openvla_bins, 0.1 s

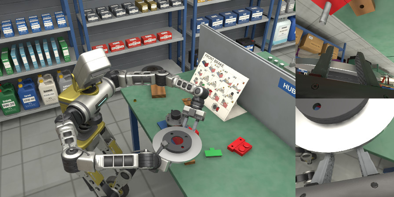R 76 289 1265, 40 23 89, 84 29 -45, 40. L 205 167 1428, -34 94 -4, 85 29 -45, 41. Base. Camera 1149, -5 -81 -58

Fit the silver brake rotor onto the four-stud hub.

128 128 128 128 128 128 93 128 128 128 128 128 128 93 129 128 128
